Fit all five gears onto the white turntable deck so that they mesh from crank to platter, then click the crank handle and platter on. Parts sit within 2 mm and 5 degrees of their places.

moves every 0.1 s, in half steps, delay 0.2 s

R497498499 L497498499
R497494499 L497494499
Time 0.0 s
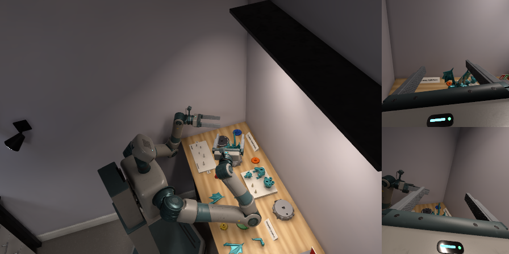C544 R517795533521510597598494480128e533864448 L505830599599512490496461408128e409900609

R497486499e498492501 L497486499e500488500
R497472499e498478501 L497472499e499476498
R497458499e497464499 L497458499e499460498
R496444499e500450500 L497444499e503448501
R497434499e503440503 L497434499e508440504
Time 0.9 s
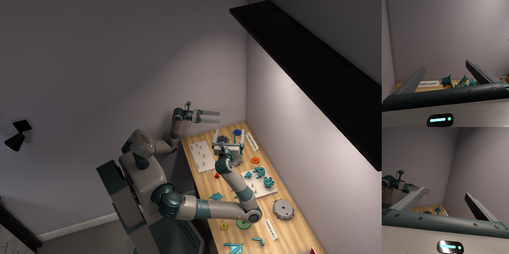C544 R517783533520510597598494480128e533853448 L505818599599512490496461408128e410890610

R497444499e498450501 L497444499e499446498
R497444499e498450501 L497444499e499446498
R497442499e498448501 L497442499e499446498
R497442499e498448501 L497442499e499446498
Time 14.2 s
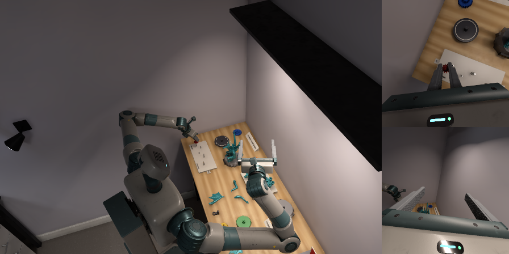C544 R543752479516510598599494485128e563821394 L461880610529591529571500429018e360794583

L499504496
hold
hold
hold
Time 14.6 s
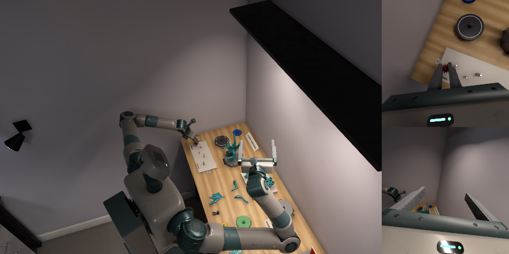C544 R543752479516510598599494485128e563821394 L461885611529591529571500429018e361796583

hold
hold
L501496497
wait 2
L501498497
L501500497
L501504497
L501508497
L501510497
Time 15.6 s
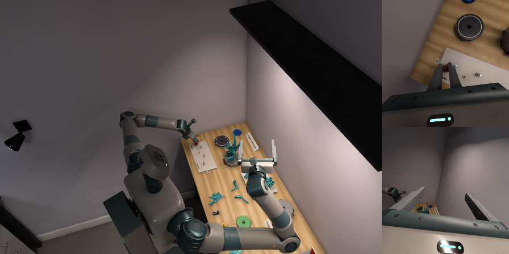C544 R543752479516510598599494485128e563821394 L461885611529591529571500429018e361796583

L501512497
L499512498
L499512498
L501512496
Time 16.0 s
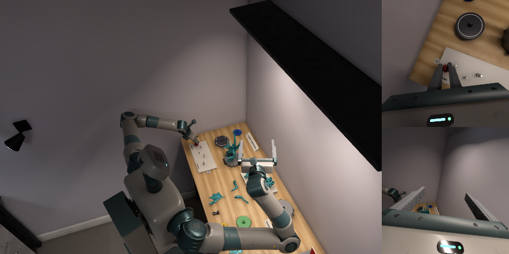C544 R543752479516510598599494485128e563821394 L461887611529591529571500430018e362797583

L501512496
L501512496
L501512497
L501510497
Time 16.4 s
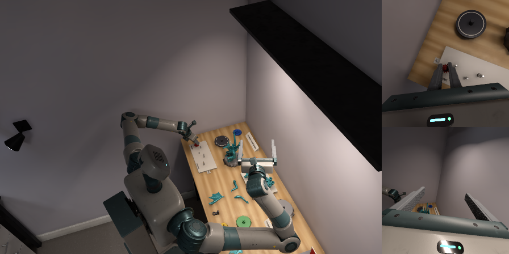C544 R543752479516510598599494485128e563821394 L461890611529591530571501430018e362798583

hold
hold
hold
L501500497500500500514
hold
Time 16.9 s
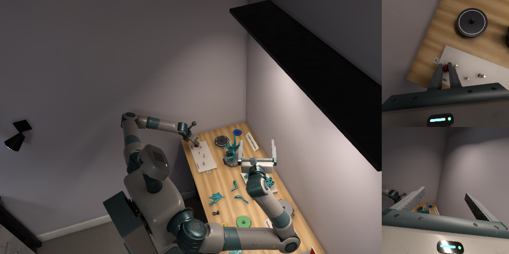C544 R543752479516510598599494485128e563821394 L461891611529591530571501430018e363799583

L499498498
hold
L499476496500502500500
L500442494500504500500
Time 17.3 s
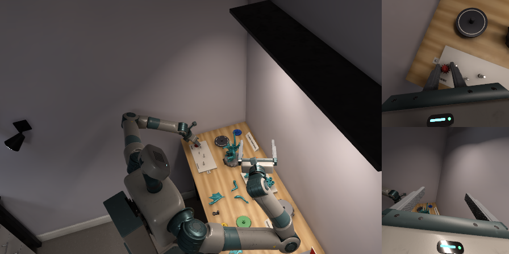C544 R543752479516510598599494485128e563821394 L461892611529591529571500430032e363799583

L511412477500510500500
L527400449500520500500e497468503
L547412414500528500500
L562438388500534500500
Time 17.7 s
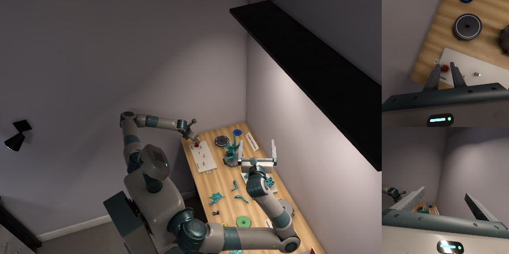C544 R543752480516510598599494485128e563821394 L462883609530591528569500427032e361796583

L570464371500538500500
L572482364500542500500
L571490360500544500500e570518514
L567494355500546500500e577516514
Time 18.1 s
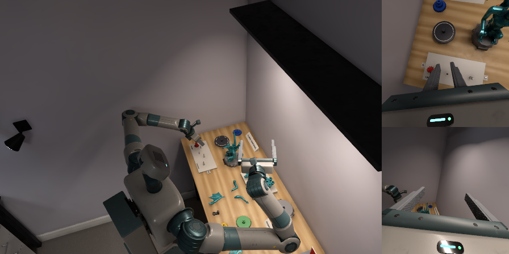C544 R543752479516510598599494485128e563821394 L472873592534591523554501416032e365794585

L562496352498548501500
L557498350498550501500
L553498349498550501500
L549498346500550500500
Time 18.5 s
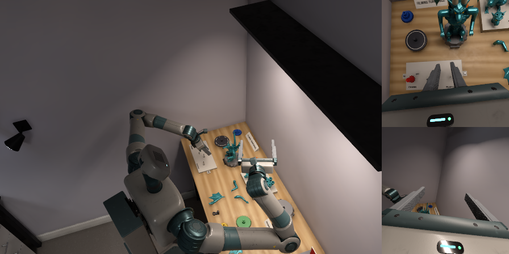C544 R543752479516510598599494485128e563821394 L483873570539591513531501405032e376797587

L543500344500552500500e599522500
L538500344500552500500
L531502342500552500500
L525504342499552503500
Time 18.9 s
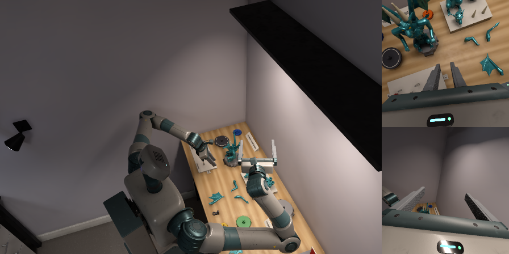C544 R543752479516510598599494485128e563821394 L491873545540591502503501400032e390801588

L520506341499552503500e613526483
L514506341499552503500e618524475
L510506341500550500500e619524471
L503506341500548500500e622528461
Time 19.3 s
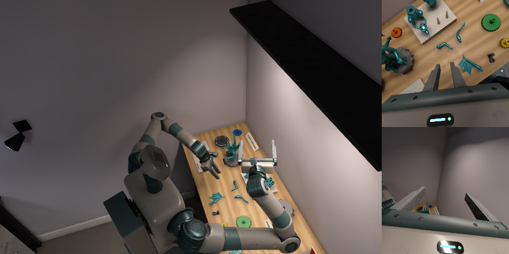C544 R543752479516510598599494485128e563821394 L496874520538592490474501403032e407806586

L500508342500548500500e623530452
L493510342500546500500e623534444
L489512343498544501500e620534436
L483512343500542500500e621536428
